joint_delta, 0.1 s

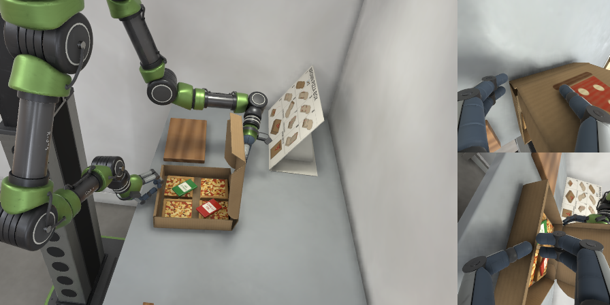R joints -78 -37 112 -14 -58 42, 226 10 873, 65 59 -48, 36 32 88, 7, tips 0 -11 127, 12 12 129, -12 14 129. L joints 10 12 73 68 -104 86, 501 126 907, -13 -49 -86, -2 -87 50, 86, tips 0 51 146, 12 -49 147, -12 -54 146. Torso joints 746. Base. Camera 442 -905 1828, 1 77 -64, 99 7 9

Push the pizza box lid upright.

R517512541574423577508t500493503i500503502m500501501 L523501507503484535503t500502499i500498499m500502500 B500500500
